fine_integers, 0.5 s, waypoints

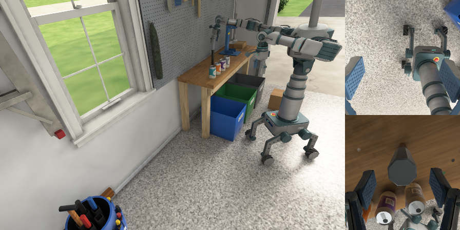R 524 -703 983, 11 -21 -97, -87 -50 1, 72. L 496 237 1019, 0 0 -100, 0 -100 0, 96. Base. Camera 1122 1362 1550, -2 -82 -57, -99 10 -9
52440,-70335,98273,25991,-14956,3053,7201,49601,23683,101879,-31399,-10,34,9600,0,0,0

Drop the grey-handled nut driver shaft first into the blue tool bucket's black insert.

53336,-71789,96777,25928,-14907,3206,7200,49571,23704,101893,-31414,-11,22,9600,4,1,1
